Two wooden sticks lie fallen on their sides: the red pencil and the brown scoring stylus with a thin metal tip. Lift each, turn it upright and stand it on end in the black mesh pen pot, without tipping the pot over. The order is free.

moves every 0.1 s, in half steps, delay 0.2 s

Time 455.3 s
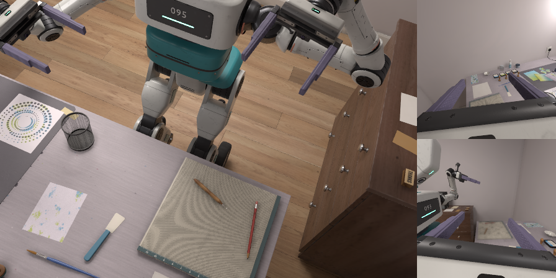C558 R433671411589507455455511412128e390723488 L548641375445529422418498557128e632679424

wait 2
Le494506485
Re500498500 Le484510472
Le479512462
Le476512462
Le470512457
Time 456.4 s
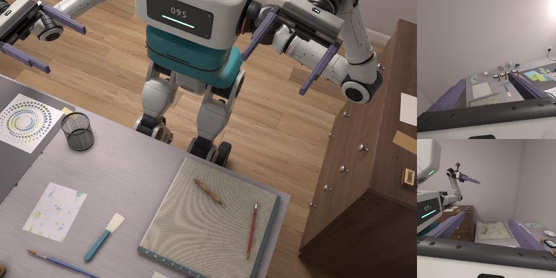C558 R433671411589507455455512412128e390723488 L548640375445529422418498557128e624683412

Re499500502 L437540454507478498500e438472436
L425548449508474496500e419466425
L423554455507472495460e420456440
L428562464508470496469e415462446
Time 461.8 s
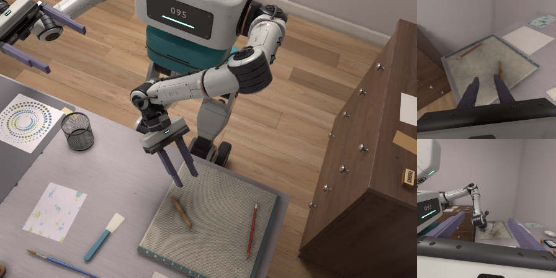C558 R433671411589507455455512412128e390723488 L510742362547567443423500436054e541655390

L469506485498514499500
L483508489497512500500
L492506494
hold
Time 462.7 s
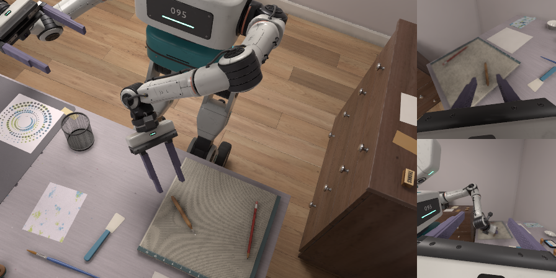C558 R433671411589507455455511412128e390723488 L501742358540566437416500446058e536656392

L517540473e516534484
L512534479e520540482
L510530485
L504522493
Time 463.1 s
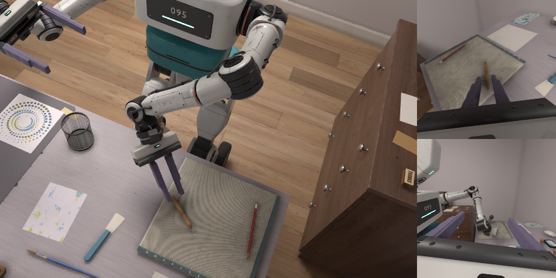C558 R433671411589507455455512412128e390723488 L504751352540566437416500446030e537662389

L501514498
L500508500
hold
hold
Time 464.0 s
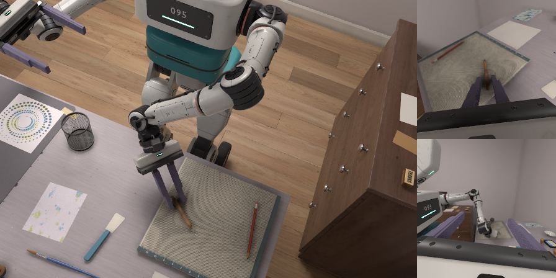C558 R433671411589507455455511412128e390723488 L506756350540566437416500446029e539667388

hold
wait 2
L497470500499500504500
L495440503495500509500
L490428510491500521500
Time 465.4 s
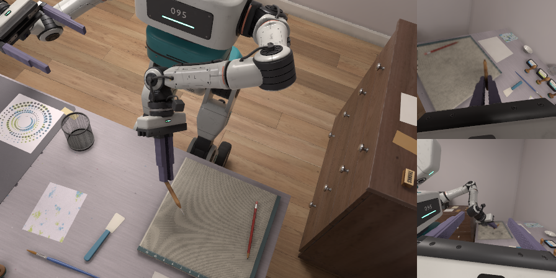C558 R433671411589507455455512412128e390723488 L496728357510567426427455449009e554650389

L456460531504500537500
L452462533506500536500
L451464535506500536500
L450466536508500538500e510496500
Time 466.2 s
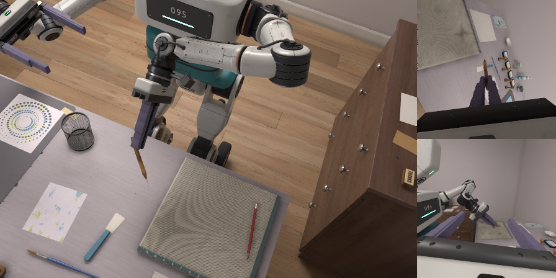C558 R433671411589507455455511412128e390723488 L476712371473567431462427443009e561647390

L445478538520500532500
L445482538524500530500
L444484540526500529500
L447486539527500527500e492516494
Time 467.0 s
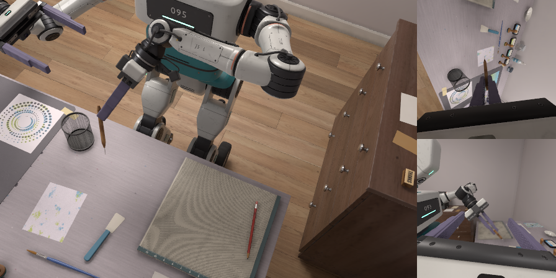C558 R433671411589507455455511412128e390723488 L452704388443568454495441419009e559654387

L454496534533500520500
L456498531533500517500
L459500531535500514500
L464502528535500511500
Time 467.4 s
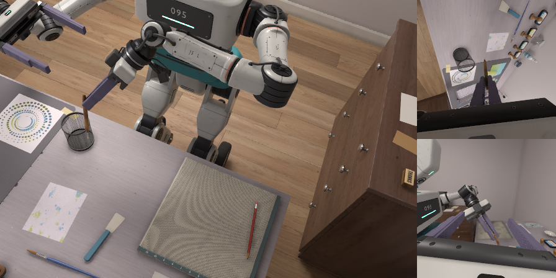C558 R433671411589507455455511412128e390723488 L441703395433568471502462407009e556660386

L468502523532500508500
L475502518529500506500
L482502516524500502500
L488504511517500501500
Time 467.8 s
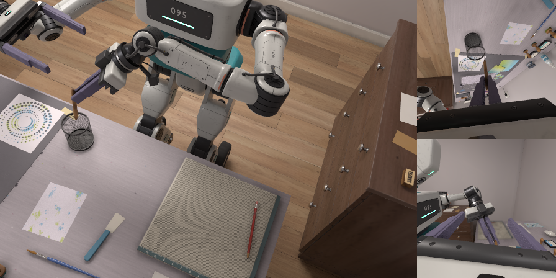C558 R433671411589507455455511412128e390723488 L433703401428568488505487401009e553666384

L492502506512500502500e497502500
L495502503507500501500
hold
hold
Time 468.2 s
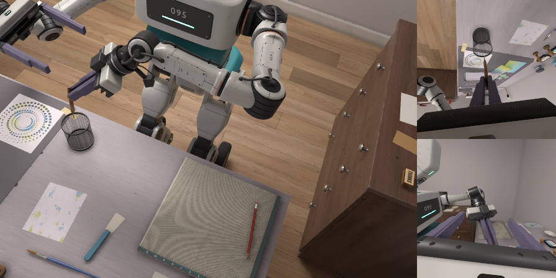C558 R433671411589507455455511412128e390723488 L431704403427568496505500400009e552669384

hold
L499530502
L496562502
L493580499
L491582498
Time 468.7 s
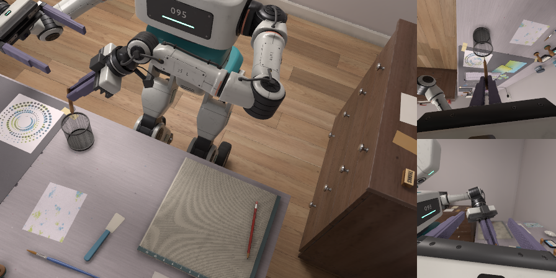C558 R433671411589507455455511412128e390723488 L430708403427568497505500400009e551673384

L493578499
L494568501
L494556501e493526502
L496544499e496518502
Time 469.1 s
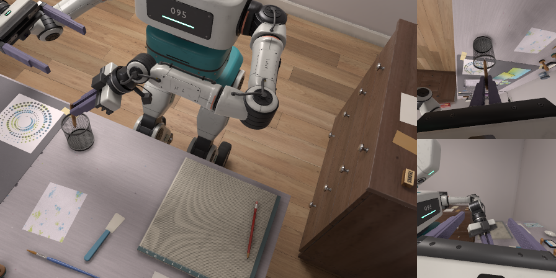C558 R433671411589507455455512412128e390723488 L429723403427568497505500400009e550680384

L497530500e496514502
L499520502500500500514
L500510500
hold
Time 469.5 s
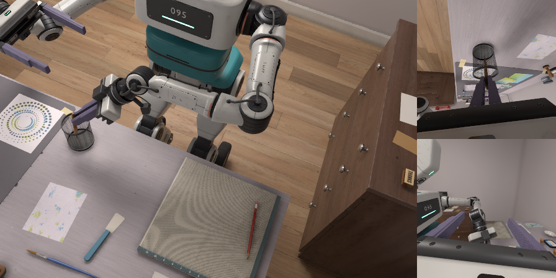C558 R433671411589507455455511412128e390723488 L428734403427568497505500400009e549686384

hold
L500500500
hold
hold
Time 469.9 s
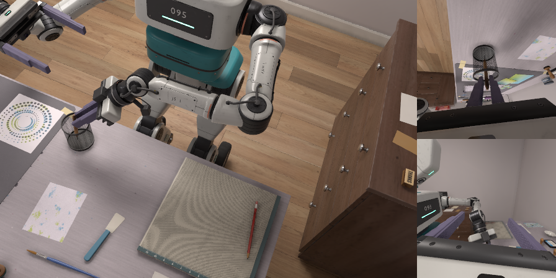C558 R433671411589507455455512412128e390723488 L428735403427568497505500400023e549686384

hold
hold
L505476488
L512450473500498500535
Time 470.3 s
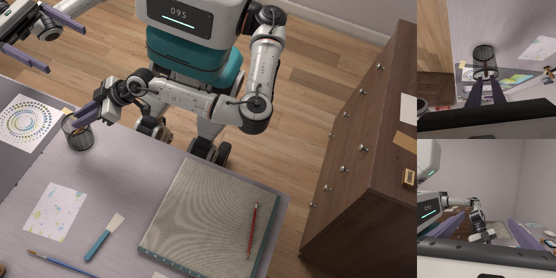C558 R433671411589507455455512412128e390723488 L428735403427568497505500400023e549686384

L526438462500488500500
L542440459500478500500
L557448453500470500500
L568462452500466500500e552472496
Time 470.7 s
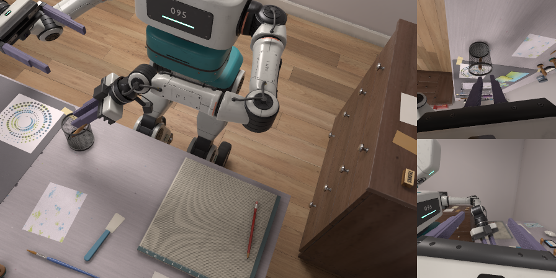C558 R433671411589507455455511412128e390723488 L431726398427568494508500400023e553681383

L582474451500464500500e564476498
L590480450500466500500e568484502
L596486450500470500500e581492505
L598492451500472500500e582494511
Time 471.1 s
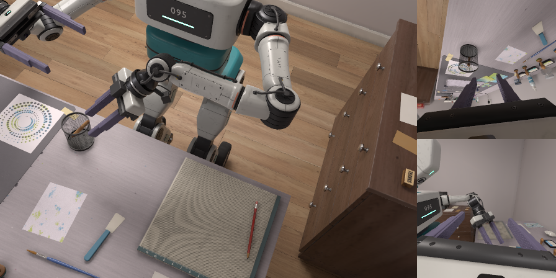C558 R433671411589507455455512412128e390723488 L446717388431568476532500405058e565676383

L599496452500474500500
L599502455501476498500
L599504455501478498500
L599508455498480499500
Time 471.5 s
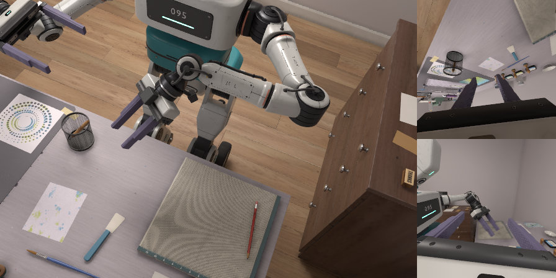C558 R433671411589507455455512412128e390724488 L467715377437567462552500415058e583675385

L599512455498480499500e589506540
L600514458501480498500e584502546
L598514459501480498500
L600518458500480500500
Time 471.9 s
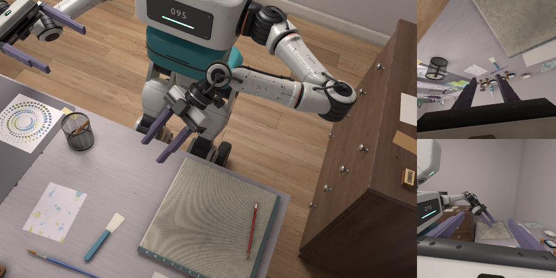C558 R433671411589507455455512412128e390723488 L489716368444567452565500424058e602677393

L600520458500480500500
L600522460500480500500
L599524462498480499500
L599528465500480497500
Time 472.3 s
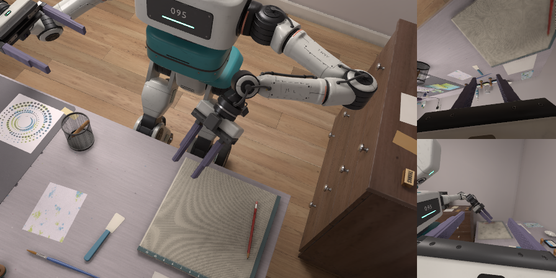C558 R433671411589507455455512412128e390723488 L511720359451568445575501434058e619679406

L599532470501480498500
L601536475500480500500
L602542483500478500500
L597546489500476500500
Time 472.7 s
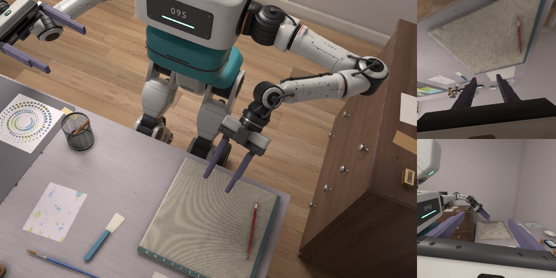C558 R433671411589507455455512412128e390723488 L533726352460568438584500446058e630680420

L588550494500476500500
L578554500500476500500
L561552501500478500500
L542548503498480499500
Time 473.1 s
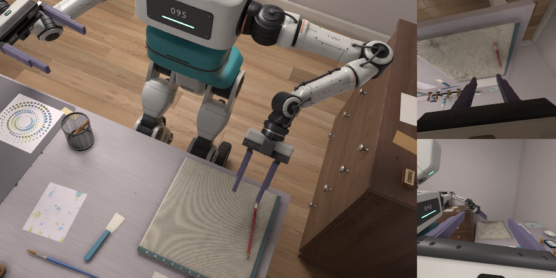C558 R433671411589507455455511412128e390723488 L556737350472567431593501463058e637679437

L524540502498482499500
L510532500500486500500
L503518500
hold
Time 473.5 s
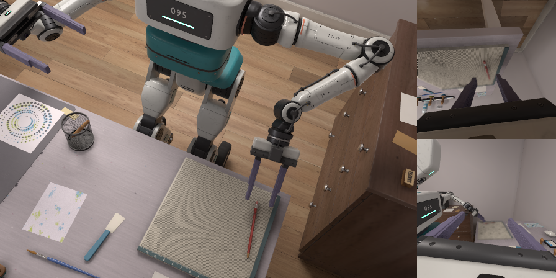C558 R433671411589507455455512412128e390723488 L564747350483567428597500477058e637679436

hold
hold
L496514489501500498472
L495530481
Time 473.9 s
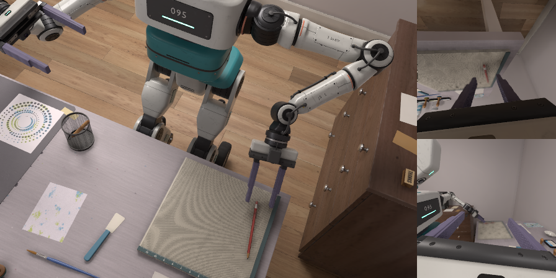C558 R433671411589507455455511412128e390723488 L564749350484567428598500478058e637679435

L495534481
L496526486
L496518492
L498514496
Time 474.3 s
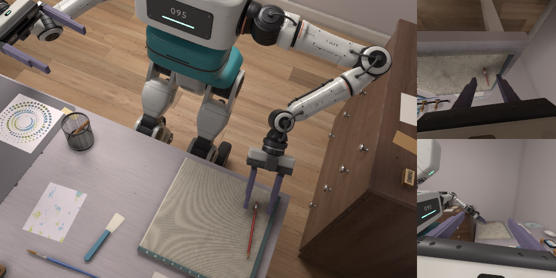C558 R433671411589507455455512412128e390723488 L563754347484568428598500478047e635681431

hold
hold
hold
L500500500500500500470
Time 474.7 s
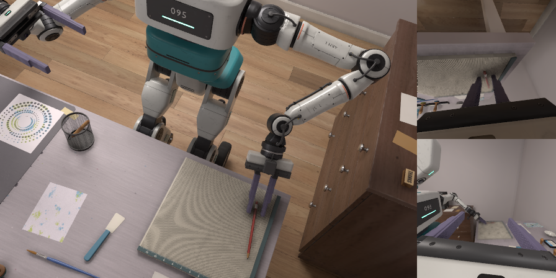C558 R433671411589507455455512412128e390723488 L563756346484568428598500478030e634682428

hold
hold
hold
hold
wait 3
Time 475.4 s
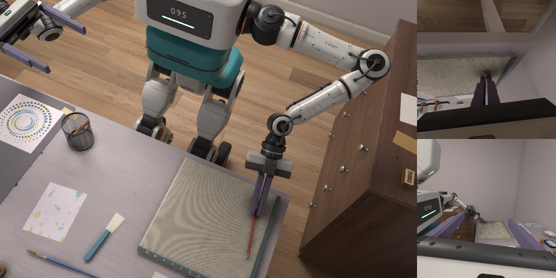C558 R433671411589507455455511412128e390723488 L563756346484568428598500478006e634682428

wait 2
L497470500501500506500
L492440501503498513500
L481426505506496521500
L472428508510494529500
L466432513513492534500e509500523
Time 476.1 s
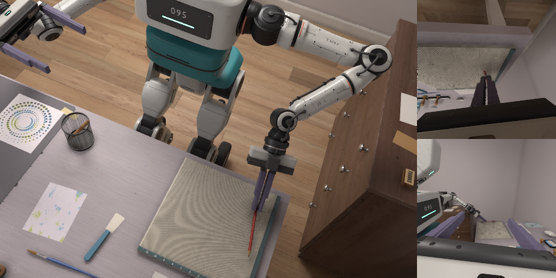C558 R433671411589507455455511412128e390723488 L562748346481568429598506480006e635680431

L458436517515492536500e507502514
L449438521516494534500e502502501
L445442522519494534500
L439446527520492532500
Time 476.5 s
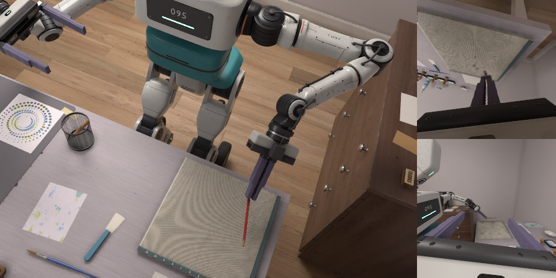C558 R433671411589507455455512412128e390724487 L553733349468568434594532487006e637680436

L432448529521492531500
L428450534523492529500
L424452536524492530500
L420456538526492529500
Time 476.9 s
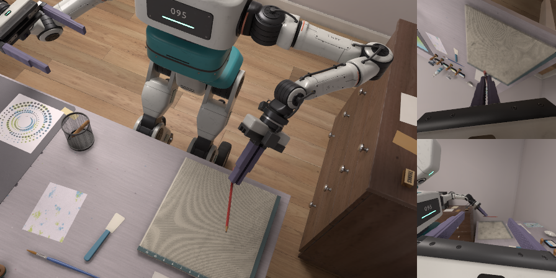C558 R433671411589507455455511412128e390724488 L540721355455568442584555499006e636680432

L416458539527494527500e468490448
L413460543529494524500e462484443
L410462543531494523500e456478438
L409464544531492523500
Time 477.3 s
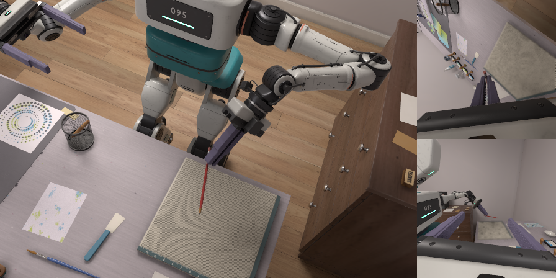C558 R433671411589507455455512412128e390723488 L522712363444568452570569516006e631679422

L407466547532492521500
L407468547533492520500
L407472547533492517500
L407474547534492515500
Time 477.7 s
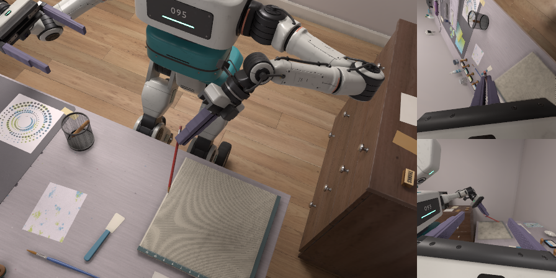C558 R433671411589507455455511412128e390723488 L502704373436568465557573537006e620674407

L405476549535492514500
L407478547537492512500e422480456
L409480547537492512500e420480465
L411484546536492509500e422486469
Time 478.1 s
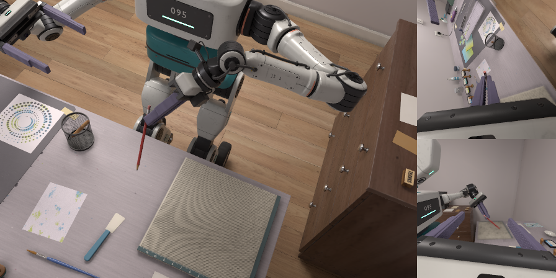C558 R433671411589507455454511412128e390723488 L481699383431569479547565559006e603670394

L413488545536492506500e418490474
L416488542536492504500e417494478
L420490540537492502500e423498483
L424494539537492502500e426500489
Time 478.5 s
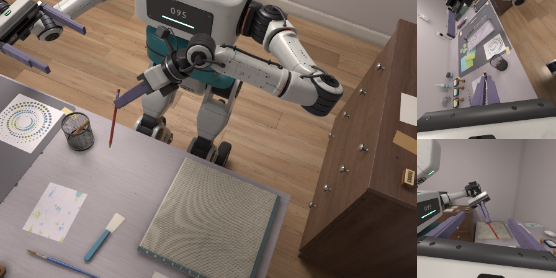C558 R433671411589507455454512412128e390723488 L461695393428569494539549578006e585666387

L428496537537492499500e428502493
L436498533535492498500e433504497
L443498528532492495500
L457500521528494494500
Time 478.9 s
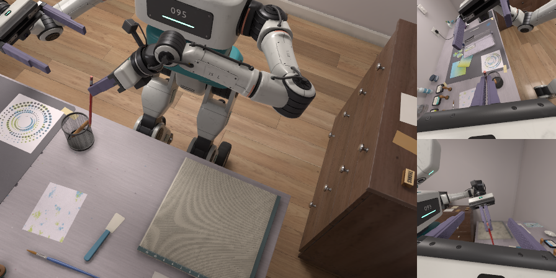C558 R433671411589507455455511412128e390723488 L445694401428569509534524591006e568666384

L466502516524496496500
L475504511518496497500
L484502507513496497500
hold
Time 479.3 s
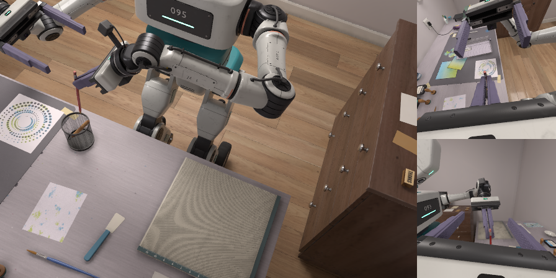C558 R433671411589507455455512412128e390723488 L435695405430568520530503595006e555668384

L499500502
L500500500
hold
L500504500
L498526499
